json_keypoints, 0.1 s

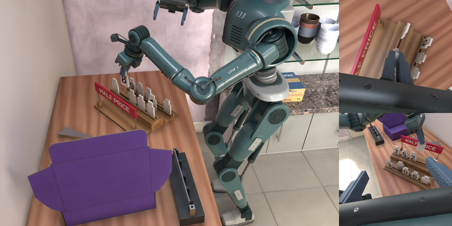R 377 -119 327, 32 85 -42, 95 -29 14, 110. L 589 75 197, 32 -32 -89, -71 -71 0, 5. Base. Camera 578 1291 925, -11 -78 -61, -99 14 0
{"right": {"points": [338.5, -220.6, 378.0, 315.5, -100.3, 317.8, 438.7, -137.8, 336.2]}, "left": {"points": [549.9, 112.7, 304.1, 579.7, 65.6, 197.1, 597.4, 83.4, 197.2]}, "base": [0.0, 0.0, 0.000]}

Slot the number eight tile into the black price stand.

{"right": {"points": [338.4, -219.9, 378.2, 315.4, -99.6, 317.9, 438.5, -137.2, 336.4]}, "left": {"points": [522.7, 153.9, 322.1, 567.1, 121.0, 215.1, 576.1, 139.0, 215.2]}, "base": [-0.1, 0.0, 0.000]}
